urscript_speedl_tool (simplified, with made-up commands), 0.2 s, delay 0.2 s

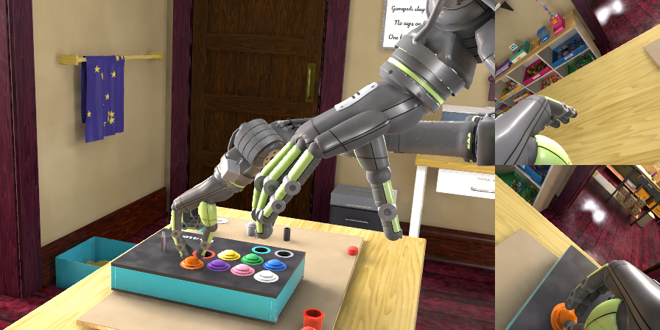R -77 370 925, 0 100 -1, -97 0 25, 9, tips 15 34 125, 24 59 126, 6 58 126, -10 41 66, -21 39 59. L 85 168 501, 0 100 0, 100 0 -8, 96, tips 15 12 123, 21 -106 124, 4 -106 125, -13 -107 122, -28 -104 102. Base. Camera 461, 1 23 97, 100 -5 0

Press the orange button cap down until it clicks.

right: speedl(in_tool([-0.001, 0.001, 0.032, 0.00, 0.00, 0.00]), a=5)
right: rq_move(255)
right: set_thumb([0.000, 0.016, 0.000])
right: set_index([0.000, 0.000, 0.000])
right: set_middle([0.000, -0.005, 0.000])
right: set_ring([0.000, 0.000, 0.000])
right: set_little([0.000, 0.000, 0.000])
left: speedl(in_tool([0.000, 0.000, 0.000, 0.00, 0.00, 0.00]), a=5)
left: rq_move(0)
left: set_thumb([0.000, 0.000, 0.000])
left: set_index([0.000, 0.000, 0.000])
left: set_middle([0.000, 0.000, 0.000])
left: set_ring([0.000, 0.000, 0.000])
left: set_little([0.000, 0.000, 0.000])
set_base([0.000, 0.000, 0.00])
